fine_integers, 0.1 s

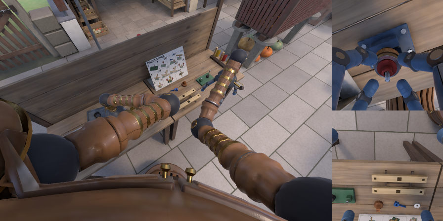R 718 -269 331, 0 0 -100, 0 100 0, 195, tips 0 -110 179, 109 0 179, 0 109 179, -109 0 179. L 476 432 134, 0 0 -100, 92 -40 0, 52, tips 0 36 179, 36 0 179, 0 -36 179, -37 0 179. Base. Camera 104 11 1057, 48 8 -87, 16 -99 0
71812,-26863,33077,20,-31409,31,19540,0,-10961,17892,10937,2,17900,0,10941,17898,-10938,2,17899,47596,43192,13364,26217,17236,-7,5198,0,3582,17893,3609,5,17854,32,-3576,17857,-3655,-1,17896,0,0,0

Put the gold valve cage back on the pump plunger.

71790,-26896,33084,21,-31412,24,19540,0,-10955,17894,10935,2,17900,0,10935,17900,-10935,2,17900,48012,43153,16699,26145,17352,-20,5209,0,3574,17915,3645,4,17866,32,-3605,17865,-3703,-1,17859,1,7,3
